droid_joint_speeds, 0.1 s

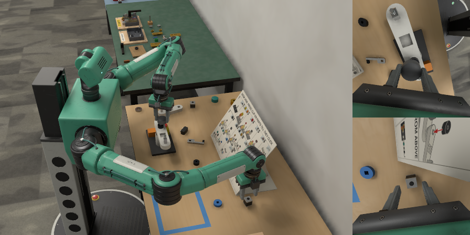R joints 97 34 -99 68 -83 87 -79, 736 -276 62, 1 0 -100, 93 38 1, 51. L joints 108 35 -84 134 112 -92 -5, 350 100 165, 0 1 -100, -96 26 0, 45. Torso joints 492. Base. Camera 497 -1443 1325, -4 80 -60, 100 5 -1

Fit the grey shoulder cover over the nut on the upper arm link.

[0.00, 0.00, 0.00, 0.00, 0.00, 0.00, 0.00, 0.54, 0.01, -0.05, 0.00, 0.01, 0.00, 0.02, 0.06, 0.68, 0.000, 0.000, 0.000, 0.00]
